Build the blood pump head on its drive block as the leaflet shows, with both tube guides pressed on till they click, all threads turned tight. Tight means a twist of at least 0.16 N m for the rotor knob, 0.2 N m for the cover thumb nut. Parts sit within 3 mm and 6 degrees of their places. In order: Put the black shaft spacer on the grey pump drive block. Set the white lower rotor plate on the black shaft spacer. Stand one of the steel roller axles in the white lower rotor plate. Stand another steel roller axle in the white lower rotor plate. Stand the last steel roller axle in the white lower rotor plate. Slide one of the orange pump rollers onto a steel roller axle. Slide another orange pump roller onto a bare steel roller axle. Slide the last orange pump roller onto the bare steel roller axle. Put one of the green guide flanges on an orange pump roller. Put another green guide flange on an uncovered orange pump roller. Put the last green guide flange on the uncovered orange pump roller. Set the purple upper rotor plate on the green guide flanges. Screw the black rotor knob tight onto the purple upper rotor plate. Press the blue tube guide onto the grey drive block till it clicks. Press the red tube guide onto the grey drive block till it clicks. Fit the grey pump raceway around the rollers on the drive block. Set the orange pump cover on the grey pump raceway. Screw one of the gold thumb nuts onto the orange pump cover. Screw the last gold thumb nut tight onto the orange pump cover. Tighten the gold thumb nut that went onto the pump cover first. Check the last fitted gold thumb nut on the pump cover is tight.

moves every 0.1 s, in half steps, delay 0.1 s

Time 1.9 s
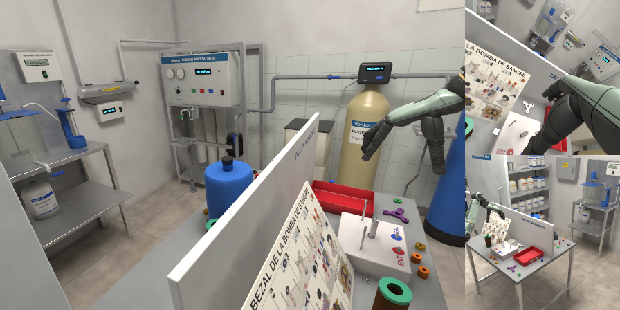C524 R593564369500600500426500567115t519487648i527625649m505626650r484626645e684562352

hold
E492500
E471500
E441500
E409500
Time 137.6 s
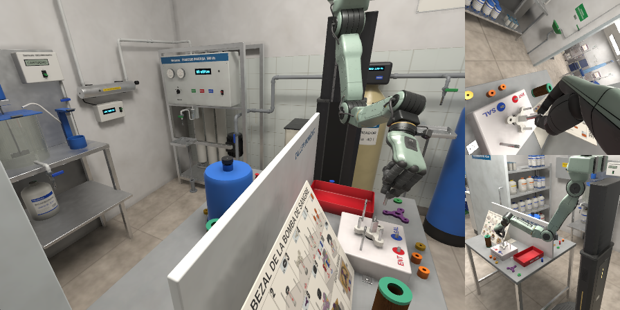C524 R605599389464593504488500401000t520545648i522566650m508554575r486552568e629566500

R500536500e500540498
R500540500e500540498
R500540500e500540500
R500540500e500540500
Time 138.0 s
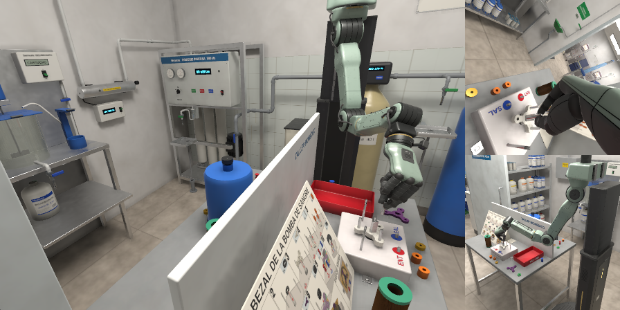C524 R605607389464593504488499401000t520545648i522566650m508554575r486552568e629575499

R500538500e500540500
R500532500e500538498
R500518500e500530496
hold
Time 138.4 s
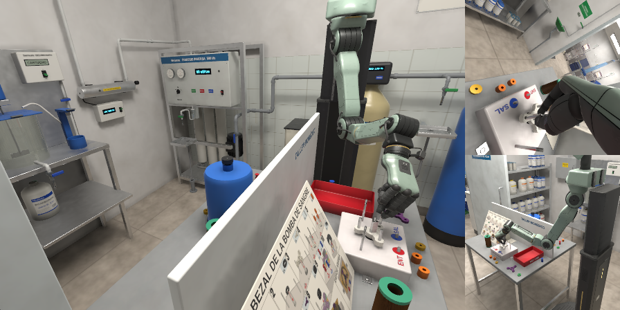C524 R605615389464593504488500401000t520545648i522566650m508554575r486552568e629584499

hold
hold
hold
hold
R499504504492500501500
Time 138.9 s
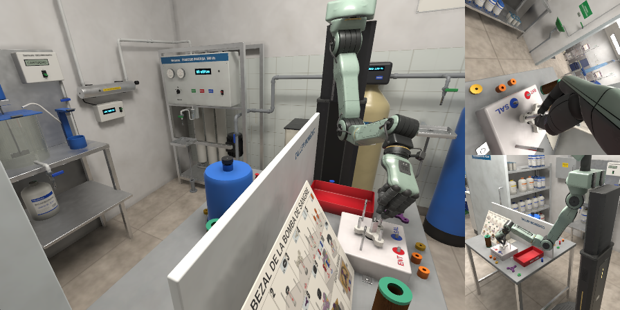C524 R605615389464593504488499401000t520545648i522566650m508554575r486552568e629586499

R497506506484498504500
R499506506
R500504502496500500500
R500506498
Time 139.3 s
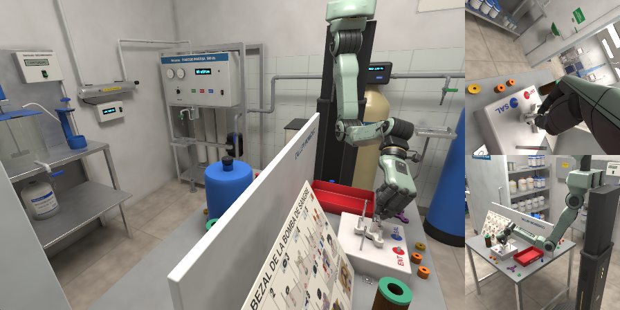C524 R605616389463593497489492401000t520545648i522566650m508554575r486552568e629588504

R500510498
R500508500
R500506502
hold
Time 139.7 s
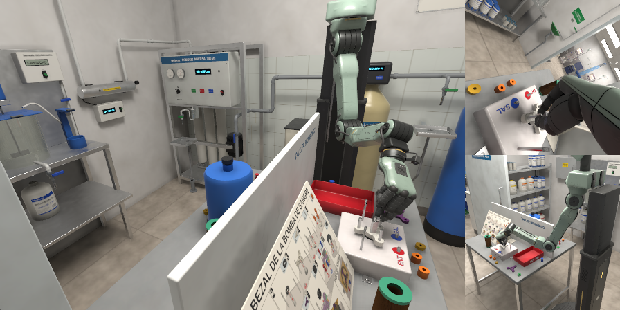C524 R605618389463593497489492401000t520545648i522566650m508554575r486552568e629588504

R500502500
hold
hold
R498504500
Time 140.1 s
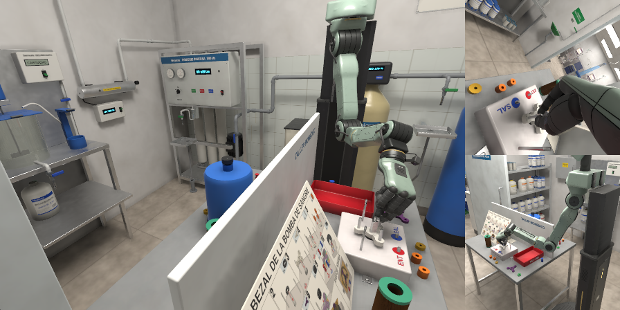C524 R605618389463593497489492401000t520545648i522566650m508554575r486552568e629588505

R498508500
R500508500
R500506500
R500504502
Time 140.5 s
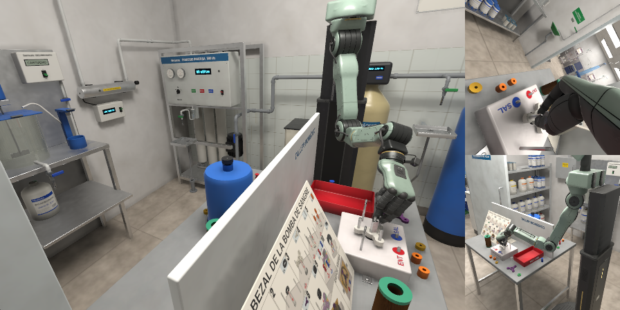C524 R605619389463593496489492401000t520545648i522566650m508554575r486552568e629588505

hold
R500502500
hold
hold
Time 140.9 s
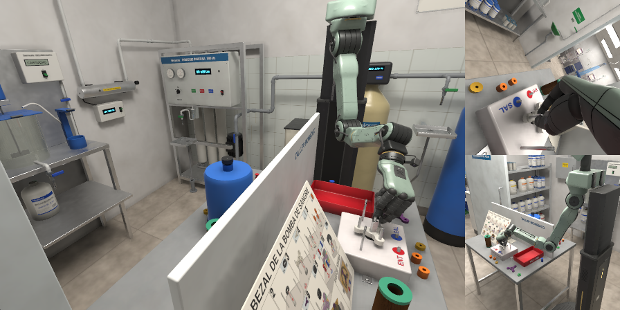C524 R605620389463593496489492401000t520545648i522566650m508554575r486552568e629589505

Rt501511497i502489496
Rt501506498i501494498
Rt500501500i500499500
Rt501500500i500501500
